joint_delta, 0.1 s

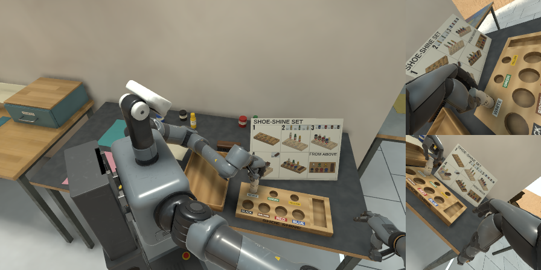R joints 67 83 -90 61 -19 63 87, 614 -415 175, 9 15 -98, 51 84 17, 96, tips 17 -13 122, 29 106 123, 6 107 125, -18 107 121. L joints 44 27 -62 123 14 -112 89, 474 -9 129, 1 1 -100, -97 -23 -1, 18, tips 17 -30 123, 25 -65 124, 6 -64 124, -14 -43 56. Torso joints 636. Base. Camera -25 -545 994, 33 68 -66, 89 -46 -3

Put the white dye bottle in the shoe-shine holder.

Rt500500500 L494502494496493509503486t502488496i499507498m500506498r500500500
